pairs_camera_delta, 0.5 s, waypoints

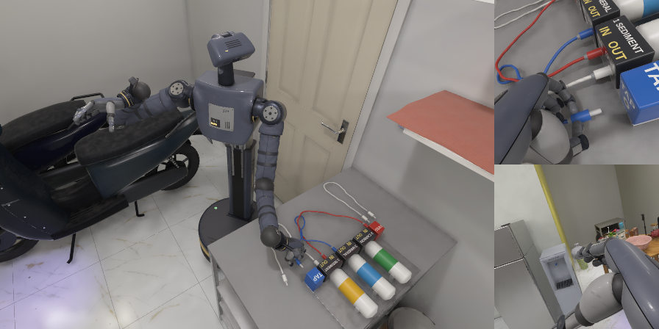R -544 -143 980, -16 92 -36, -93 -26 -25, 96, tips 15 -12 123, 21 106 124, 4 106 125, -13 107 122, -28 104 102. L 198 393 1108, 14 89 43, -74 38 -55, 3, tips 18 -34 106, 19 -59 108, 7 -45 63, -10 -43 56, -22 -42 51. Camera 1058, 1 -74 -67

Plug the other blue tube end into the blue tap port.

R: position x=+0 y=+0 z=+0 | L: position x=+8 y=+8 z=-8 rotation rx=-0.4 ry=+0.6 rz=+0.5 grip=-3 thumb thumb_x=+2 thumb_y=-8 thumb_z=-4 index index_x=+1 index_y=+8 index_z=-4 middle middle_x=+0 middle_y=+0 middle_z=+0 ring ring_x=+0 ring_y=+0 ring_z=+0 little little_x=+1 little_y=+1 little_z=+1
